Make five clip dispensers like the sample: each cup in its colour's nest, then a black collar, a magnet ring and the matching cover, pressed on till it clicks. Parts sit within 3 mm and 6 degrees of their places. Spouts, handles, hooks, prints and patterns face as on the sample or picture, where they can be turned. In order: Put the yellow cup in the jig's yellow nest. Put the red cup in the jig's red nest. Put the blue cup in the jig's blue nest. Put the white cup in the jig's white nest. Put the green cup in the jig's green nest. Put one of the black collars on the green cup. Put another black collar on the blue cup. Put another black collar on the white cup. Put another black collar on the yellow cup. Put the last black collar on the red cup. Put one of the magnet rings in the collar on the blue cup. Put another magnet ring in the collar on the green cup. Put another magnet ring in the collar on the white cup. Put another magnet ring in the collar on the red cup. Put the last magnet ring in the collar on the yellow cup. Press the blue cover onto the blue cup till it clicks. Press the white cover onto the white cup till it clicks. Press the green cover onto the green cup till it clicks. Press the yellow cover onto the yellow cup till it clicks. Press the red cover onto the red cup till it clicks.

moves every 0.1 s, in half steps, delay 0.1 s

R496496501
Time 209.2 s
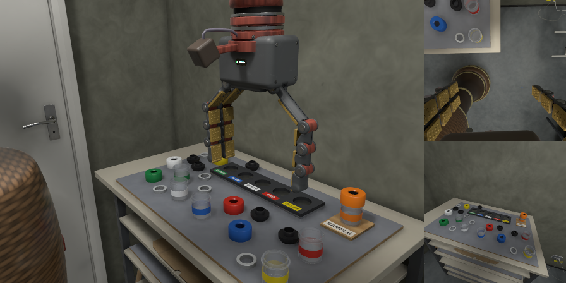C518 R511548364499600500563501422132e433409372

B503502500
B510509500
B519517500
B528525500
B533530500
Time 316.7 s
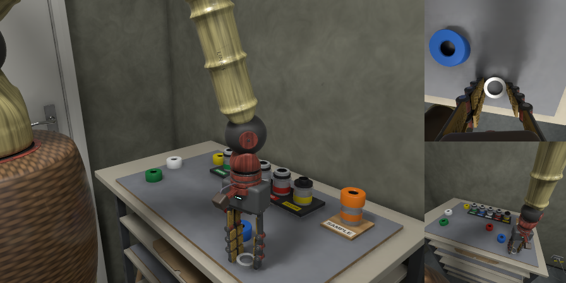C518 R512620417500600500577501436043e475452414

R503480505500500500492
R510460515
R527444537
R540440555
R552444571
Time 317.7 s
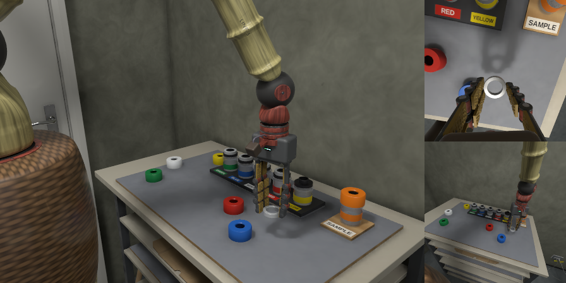C518 R531602442499600500577500436043e473446427

R563468585
R563470585
R563472585
R561474584
R555480576
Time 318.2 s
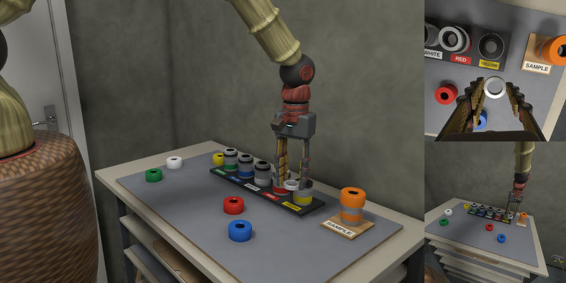C518 R547596464499600500577501436043e476451438

R548486564
R534494547
R522498531
R508500515
R501500504501500498500
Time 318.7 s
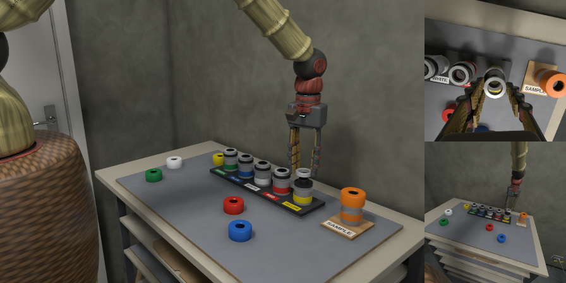C518 R557595478499600500577501436043e480459445

hold
hold
hold
hold
R498506501
R498516501
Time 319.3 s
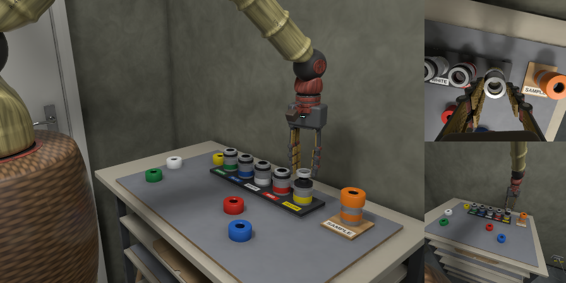C518 R558595478500600500577500436043e480460445

R496524501
R498522501500500500517
R496514501
R496506499
hold
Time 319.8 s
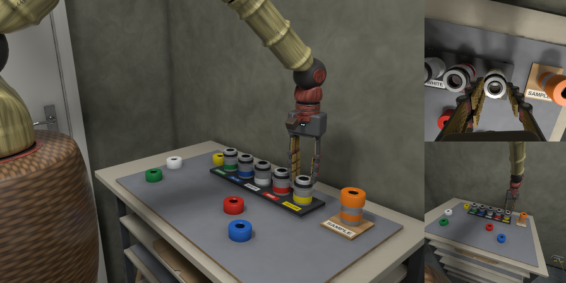C518 R558601478499600500577500436043e482464446

hold
hold
hold
hold
hold
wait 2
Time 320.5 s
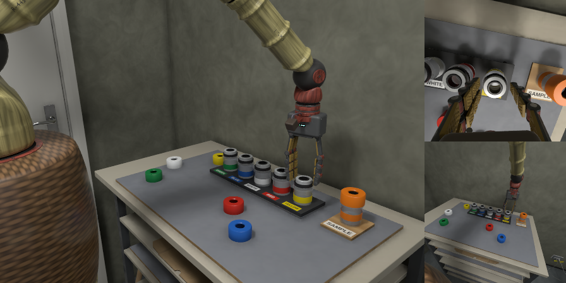C518 R557601478499600500577500436060e482464446

hold
R496496501
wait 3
R494476498
R488460492501500498513
R465450477
R439460460500500500500
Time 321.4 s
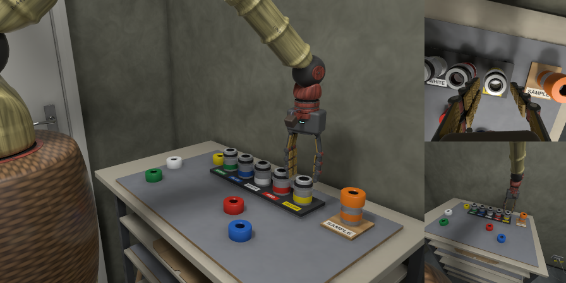C518 R557597478500600500577500436060e480460445

R422480446
R417504441
R413524440
R417528441
R415530442
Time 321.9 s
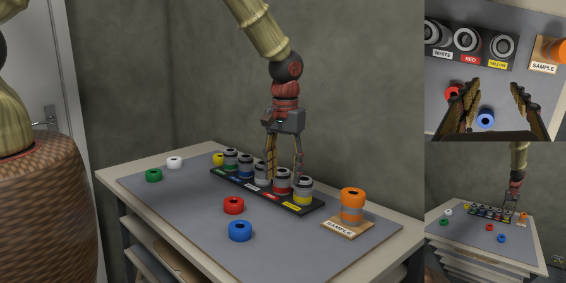C518 R539595465501600500577500436062e472447439

R415530442
R415530440
R417530443
R429530450
R445530461
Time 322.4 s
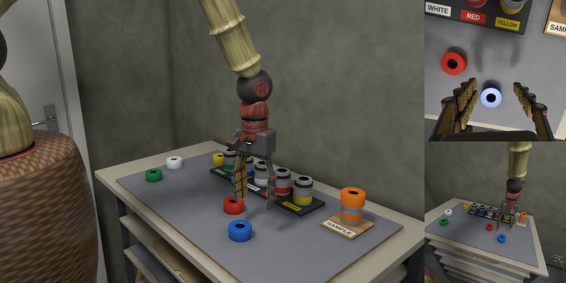C518 R518603449500600500577500436073e468443433

R465526477
R481520488
hold
hold
hold
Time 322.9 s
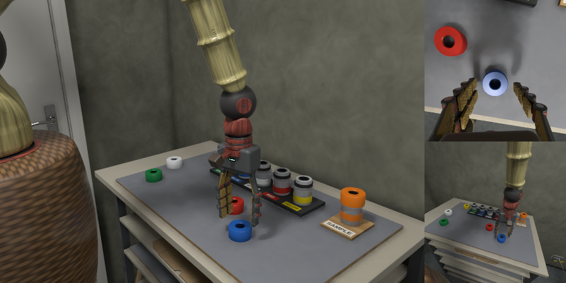C518 R510610444500600500577500436073e468445431

hold
hold
R498516499
R498534499
R496538501
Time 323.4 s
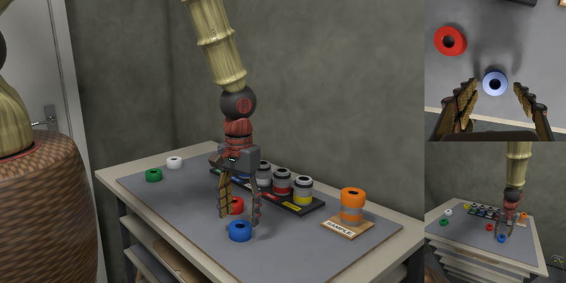C518 R510611444500600500577500436073e468445431

R499524502500500500475
R498514499
R498508499
hold
hold
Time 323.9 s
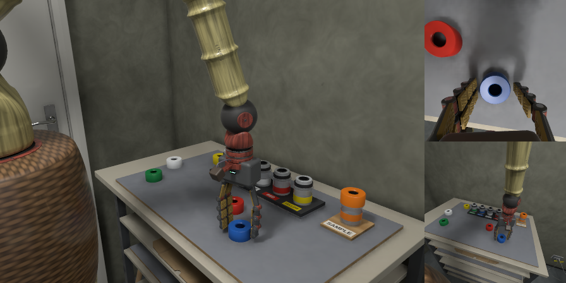C518 R510618444499600500577500436070e472451432

hold
hold
R496498499
hold
hold
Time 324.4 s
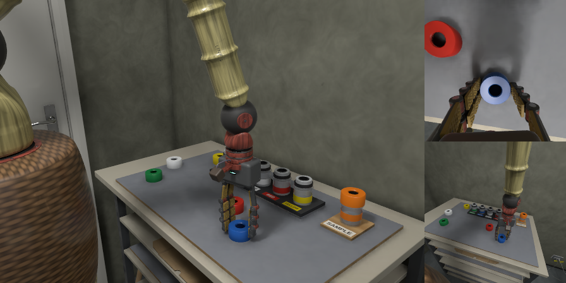C518 R510618444500600500577500436057e472451432

R499480510500496500500
R501462525500490500500
R507446556501486498500
R510444582500484500500
R512446603500484500500
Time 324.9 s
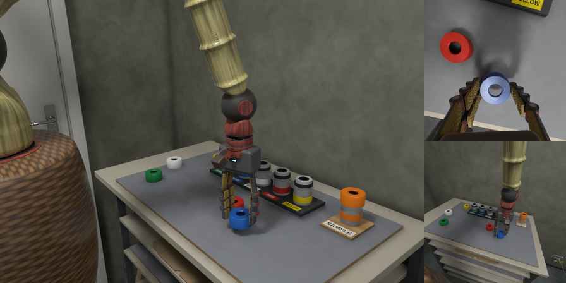C518 R511611451500600500581500442057e469447434

R514452610500482500500
R514458612500482500500
R514460612502482501500
R514462612502484501500
R515462613502484501500
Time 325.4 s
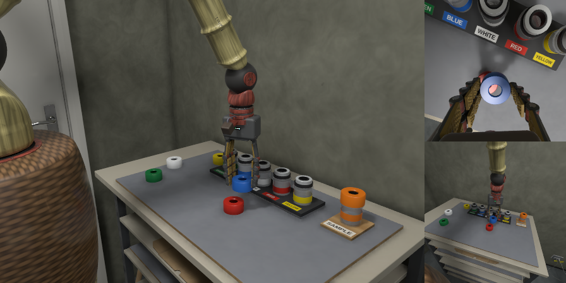C518 R515600479500600499589500455057e463444448

R515464615502482501500
R515464615502482501500
R515468613502482499500
R516472611502482499500
R513480599502482501500
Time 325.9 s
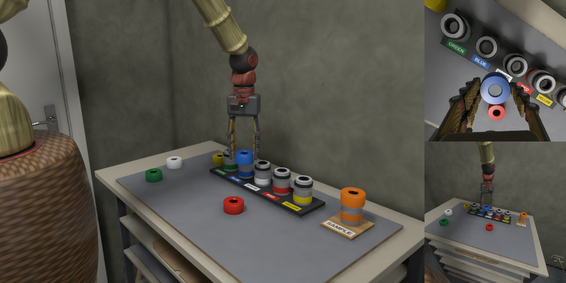C518 R518592508500600499595500469057e460447461

R511488584502484501500
R508500559502484499500
R505508535502484499500
R504508514502486499500
R503502503500488500500
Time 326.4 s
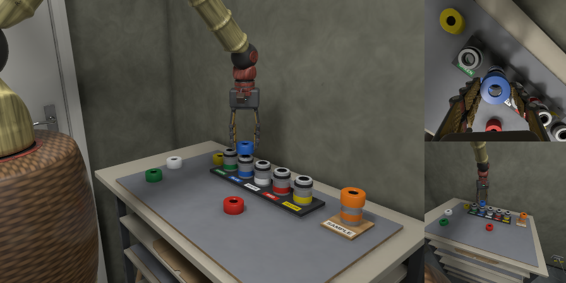C518 R521592526500600500599500484057e460454471

R501500498500492500500
hold
hold
hold
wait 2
R500496494
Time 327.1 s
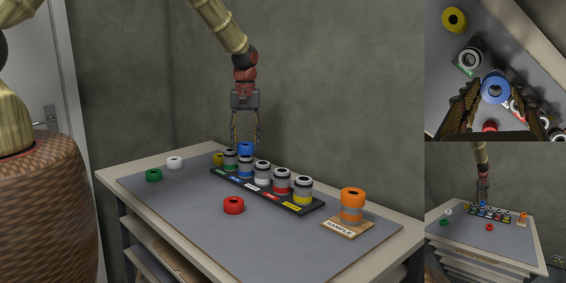C518 R521593526500600500599500488057e460455471

hold
R502496494
hold
hold
hold
R497506497
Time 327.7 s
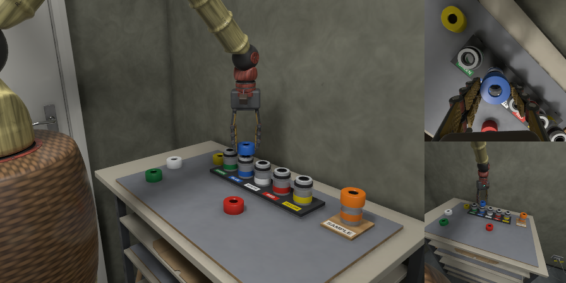C518 R521593526500600500599500488057e461455471

R497516497
R497528497
R501532498
R501530498
R499524496
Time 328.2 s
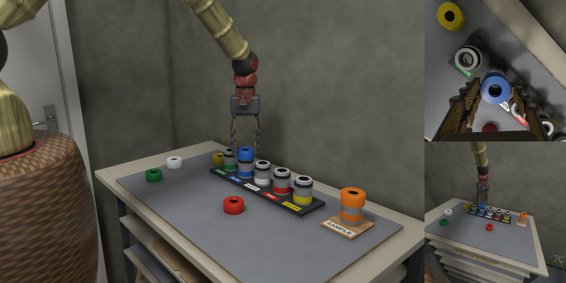C518 R521598526500600500599500488057e462459472

R499518496
R497516495
R497518495
R497522495
hold
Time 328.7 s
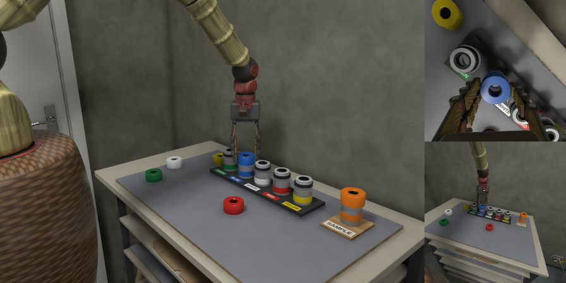C518 R521602526500600500599500488057e463462473

R497522495500500500516
R497512495
R499500496
R497498495
R499490498
